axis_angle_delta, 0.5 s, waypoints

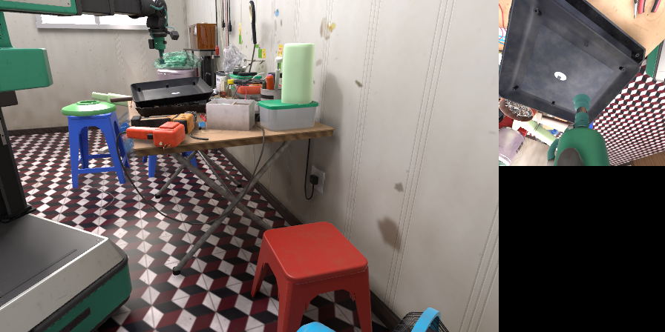R 93 690 707, -4 10 -99, 0 -99 -10, 40. Camera 938 -361 772, -39 85 -35, 91 41 0

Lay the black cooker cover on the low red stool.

position: -1.6 5.2 -9.3; rotation: 0.97 0.23 -0.01 2.4
